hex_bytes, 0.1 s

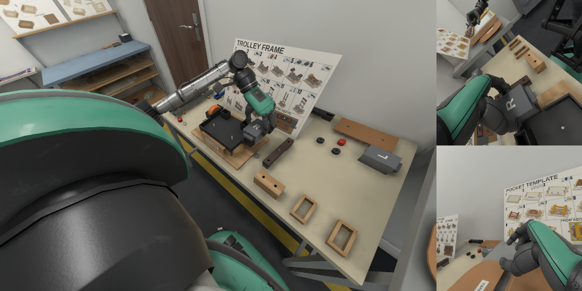R 512 304 -43, -39 47 79, 67 -44 60, 17, tips 15 24 124, 15 69 126, 7 43 74, -10 40 66, -21 39 60. L 95 382 381, 2 100 -1, -67 1 74, 53, tips 15 -11 124, 24 -79 125, 7 -79 125, -10 -43 56, -22 -42 51. Base. Head 47 44. Camera 1250, -10 77 63, 99 12 0

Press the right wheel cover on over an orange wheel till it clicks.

800800800800800800D318008008008008008008008008008008008008008008007FE7F9823800800800996800800800800800800800800800800800800800800800800800800800800
